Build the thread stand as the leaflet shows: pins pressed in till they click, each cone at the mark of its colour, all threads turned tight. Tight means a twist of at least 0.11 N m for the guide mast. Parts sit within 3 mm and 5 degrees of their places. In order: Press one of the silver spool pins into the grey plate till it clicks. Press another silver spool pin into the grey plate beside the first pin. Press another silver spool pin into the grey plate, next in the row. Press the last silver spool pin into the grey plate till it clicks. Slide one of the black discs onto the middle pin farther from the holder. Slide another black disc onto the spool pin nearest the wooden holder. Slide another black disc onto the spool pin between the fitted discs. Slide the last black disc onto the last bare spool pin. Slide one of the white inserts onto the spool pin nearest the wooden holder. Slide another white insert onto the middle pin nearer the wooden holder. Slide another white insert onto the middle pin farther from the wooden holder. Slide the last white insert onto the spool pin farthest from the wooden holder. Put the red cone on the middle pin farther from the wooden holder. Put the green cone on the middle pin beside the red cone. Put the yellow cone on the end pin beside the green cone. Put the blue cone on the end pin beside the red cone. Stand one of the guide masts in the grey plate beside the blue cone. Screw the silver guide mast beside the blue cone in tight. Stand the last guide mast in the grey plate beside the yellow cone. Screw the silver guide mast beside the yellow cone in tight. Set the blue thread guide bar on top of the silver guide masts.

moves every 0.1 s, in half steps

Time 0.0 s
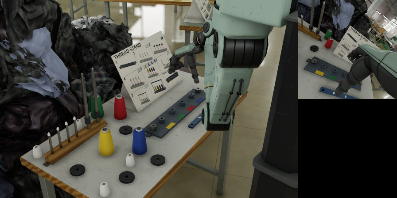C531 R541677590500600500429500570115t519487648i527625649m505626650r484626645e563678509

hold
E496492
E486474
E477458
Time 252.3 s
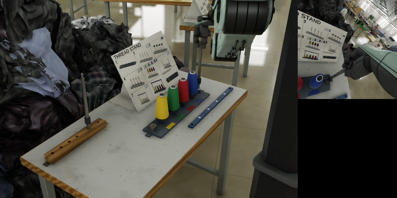C531 R568668653500600501468499595000t510544649i531564650m508554584r486550575e571625541

Rt512510497i495492496
Rt513511496i495491495
Rt513512496i495490496
Rt512513495i496489495
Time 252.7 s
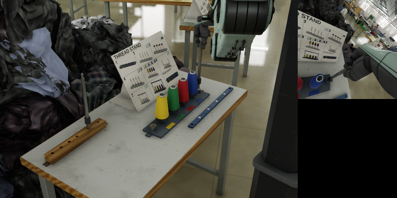C531 R568668653500600501467499595002t516540649i525568650m508554584r486550575e571625541

Rt511515495
hold
Rt503499500i499502500
Rt502496499i499505500
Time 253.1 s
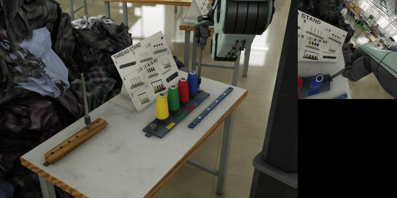C531 R568668653500600501468499595005t521539649i521571650m508554584r486550575e571625541

hold
Rt496498500i503502500
Rt490501500i509499500
Rt486505500i513495500
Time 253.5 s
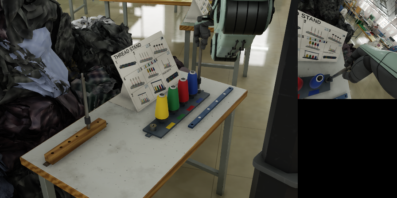C531 R568668653500600501468499595008t515537648i528573650m508554584r486550575e571625541

Rt489507500i511494500
Rt497508500i504493499
Rt505511499i497490497
Rt510513498i493487496
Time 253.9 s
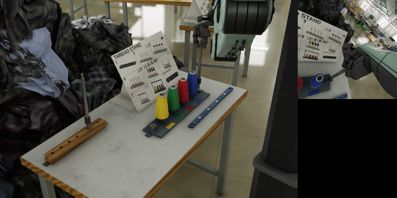C531 R568668653500600501468499595000t509545648i533564649m508554584r486550575e571625541

Rt512509499i495491498
hold
Ri496492497
R500502500t512510497i496492496
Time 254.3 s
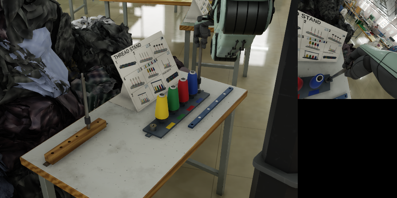C531 R568667653500600501467499595000t510543649i530564650m508554584r486550575e571625541

Rt513510496i495492495
Rt513511496i495491495
Rt513513495
Rt511514495i497488495
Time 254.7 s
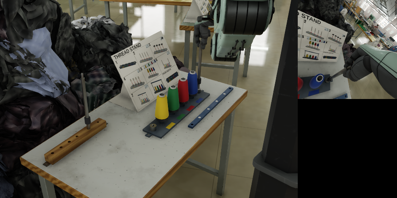C531 R568668653500600501467499595002t517540649i524568650m508554584r486550575e571625541

Rt510515495i499487496
Rt504500500i498501500
Rt503497500i500504500
Rt502496500i500505500
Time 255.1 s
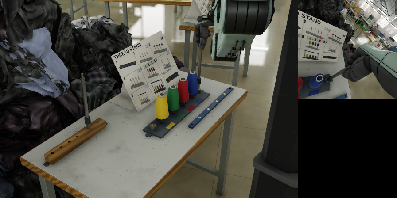C531 R568668653500600501468499595006t522538649i521572650m508554584r486550575e571625541

Rt498497500i501503500
Rt492500500i507500500
Rt487504500i512496500
Rt487507500i512494500
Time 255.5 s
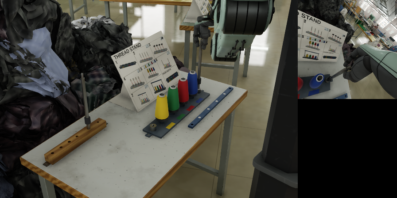C531 R568668653500600501468499595006t512538649i531571650m508554584r486550575e571625541

Rt493507499i506493499
Rt502509499i499491498
Rt509512498i494488496
Rt511513498i494488496
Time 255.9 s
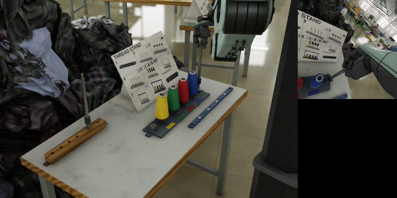C531 R568668653500600501468499595000t509545648i532564649m508554584r486550575e571625541

Rt511508499i496492498
Rt511508498i496492497
Rt512509497i496492496
Rt512510497i495491496
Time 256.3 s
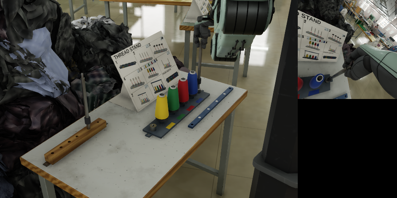C531 R568668653500600501467499595000t511543648i530565650m508554584r486550575e571625541

Rt513511496i496491495
Rt513512496i496490495
Rt512514495i497489495
hold
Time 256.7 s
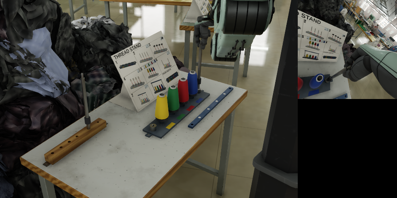C531 R568668653500600501467499595002t518540649i523569650m508554584r486550575e571625541

Rt509515495
Rt503499499i498502500
Rt503496500i498505500
Rt501496500i499505500
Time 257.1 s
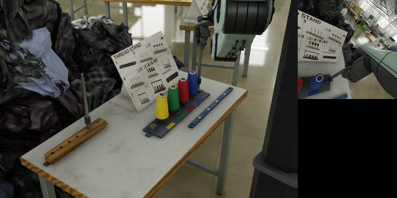C531 R568668653500600501468499595007t522537648i521572650m508554584r486550575e571625541

Rt495498500i505502500
Rt489502500i510498500
Rt486506500i512494500
Rt490507500i509493500
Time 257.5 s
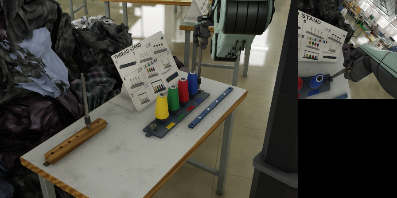C531 R568668653500600501468499595003t509540648i533570650m508554584r486550575e571625541

Rt498508499i502492499
Rt507511499i496489497
R500500500t511513498i494487496
Rt512508499i496492497
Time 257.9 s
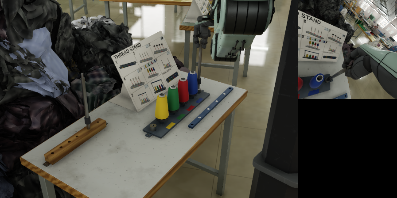C531 R568668653500600501468499595000t509545648i532563649m508554584r486550575e571625541

Ri496492497
Rt511508498i495492496
Rt512509497
Rt513510496i495491495
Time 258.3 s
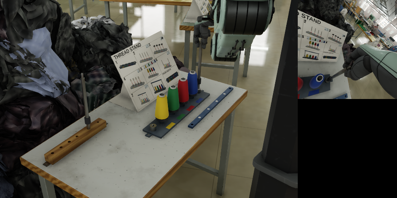C531 R568668653500600501467499595000t512542648i529566650m508554584r486550575e571625541

Rt513512496i496490495
Rt512513496i496489496
Rt511514496
Rt510515495
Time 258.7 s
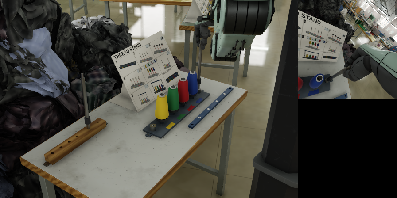C531 R568668653500600501467499595002t518540649i523569650m508554584r486550575e571625541

Rt504499500i498501500
Rt503496499i498504499
Rt502496499i499505499
Rt497497500i502503500
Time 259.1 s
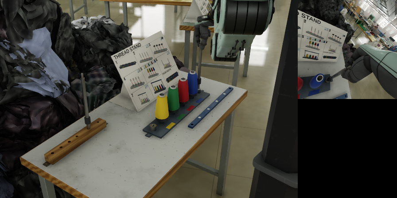C531 R568668653500600501468499595007t522537648i521572649m508554584r486550575e571625541

R500500500t491500500i508500500
Rt486505500i512496500
Rt487507500i511493500
Rt495508500i505493500
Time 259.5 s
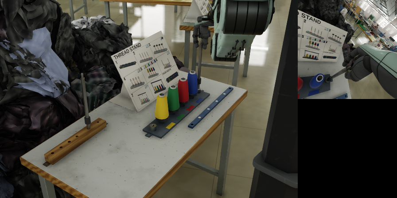C531 R568668653500600501468499595002t507541648i535569650m508554584r486550575e571625541

Rt504510499i498490498
Rt510513498i494487496
Rt512509499i495491497
Ri496492497
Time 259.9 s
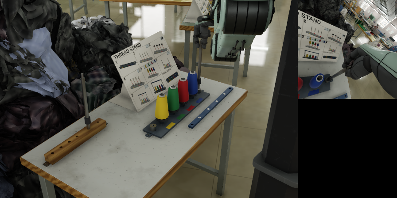C531 R568668653500600501468499595000t510544649i532564650m508554584r486550575e571625541

Rt512508498i496492496
Rt512509497i496492496
Rt512510497i495491496
Rt512511496
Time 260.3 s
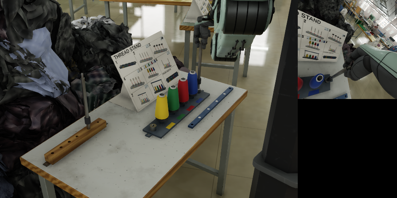C531 R568668653500600501467499595000t512542649i528567650m508554584r486550575e571625541

Rt513512496i496489495
Rt512514495i496489495
Rt511515495i498488495
Rt505500500i498501500
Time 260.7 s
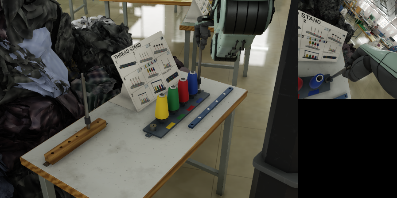C531 R568668653500600501467499595003t520540649i522569650m508554584r486550575e571625541

Rt503498500i500503500
Rt502496500i499505500
Rt500497499i501503499
Rt493499500i505501500
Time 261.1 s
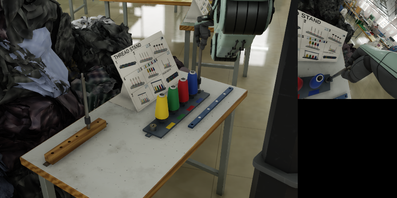C531 R568668653500600501468499595009t521536648i522573649m508554584r486550575e571625541

Rt488503500i511497500
Rt486506500i512494500
Rt492508500i508493500
Rt500509499i500492499
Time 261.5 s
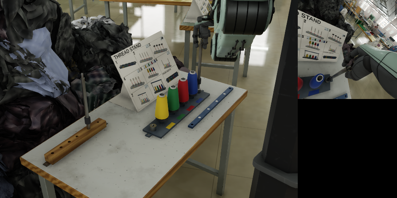C531 R568668653500600501468499595000t507542649i535567650m508554584r486550575e571625541

Rt508512498i495488497
Rt511513498i494487496
Rt512508499i496492497
hold
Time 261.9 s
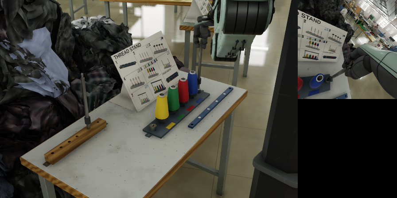C531 R568668653500600501468499595000t510545649i532564650m508554584r486550575e571625541

Rt512508498i496492496
Rt512509497i495491496
Rt513510496i495491495
Rt513512496i495490495
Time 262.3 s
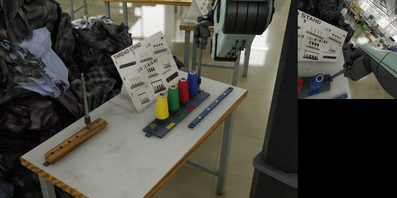C531 R568668653500600501467499595000t513541648i527567650m508554584r486550575e571625541

Ri496489495
Rt511514495
Rt509515495
Rt504499499i499502500
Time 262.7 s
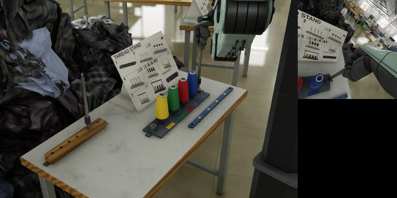C531 R568668653500600501468499595003t520540649i522569650m508554584r486550575e571625541

Rt502496500i499505500
hold
Rt496498500i503503500
Rt490501500i509499500
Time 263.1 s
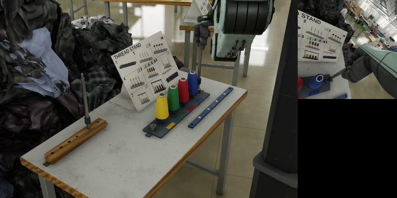C531 R568668653500600501468499595009t519536648i523574650m508554584r486550575e571625541

Rt487505500i513495500
Rt489507500i511493500
Rt497508499i504492499
Rt505511499i497490498
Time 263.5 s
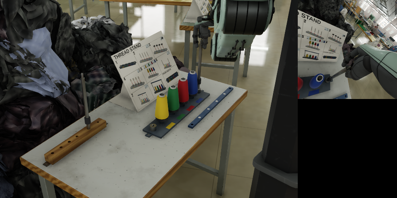C531 R568668653500600501468499595000t508544648i535565649m508554584r486550575e571625541

Rt510513498i493487496
Rt512509499i495491497
hold
Rt512508498i496492496
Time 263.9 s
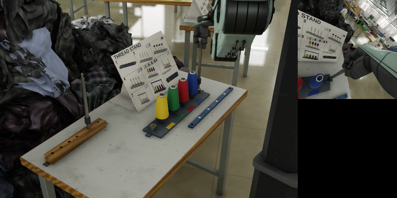C531 R568668653500600501468499595000t510544649i532564649m508554584r486550575e571625541

Rt512509497i495492496
Rt513510496i495491495
Rt513511496i495490495
R500500500t512513496
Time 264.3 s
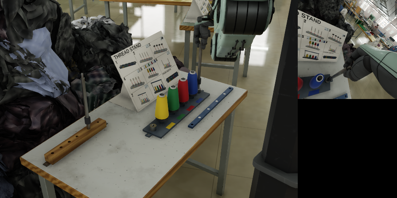C531 R568668653500600501467499595002t515540649i526568650m508554584r486550575e571625541

Rt511514496i497488496
Rt510515495
Rt505500499i498501500
Rt503497499i499503499
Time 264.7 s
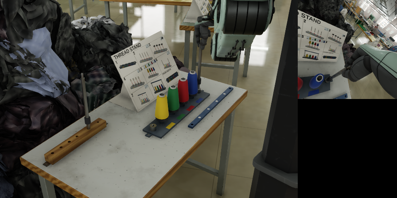C531 R568668653500600501467499595005t521539649i522570650m508554584r486550575e571625541

Rt501496500i499505500
Rt498497500i501503500
Rt492500500i507501500
Rt487504500i512497500
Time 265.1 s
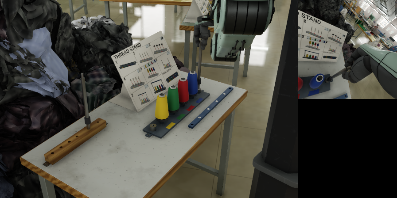C531 R568668653500600501468499595008t517536648i526573650m508554584r486550575e571625541

Rt487507500i512494500
Rt493508500i506493500
Rt502510499i499491498
Rt509512498i494487496
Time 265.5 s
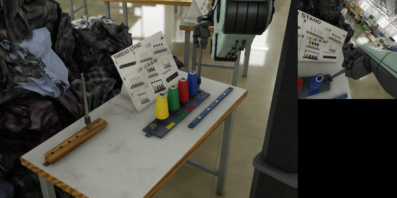C531 R568668653500600501468499595000t508545648i533564649m508554584r486550575e571625541

Rt511512498i494487496
Rt512508499i496492497
Rt512508498
Rt512509497i496492496
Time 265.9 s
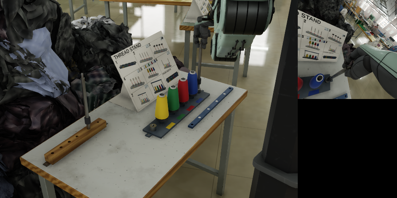C531 R568668653500600501468499595000t510544649i531564650m508554584r486550575e571625541

Rt512510497i495491496
Rt513511496i495491495
Rt513512496i496490495
R501500498t513514495i497489495
